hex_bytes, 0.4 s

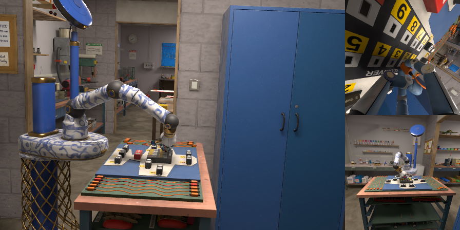R -13 476 1800, -8 75 66, 0 -66 75, 23, tips 0 29 102, 15 5 149, -12 5 148. Base. Camera 555, 1 15 99, 100 -4 0

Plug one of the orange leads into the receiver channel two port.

8048157E3800800800F2D800800800800800800800800800800800800
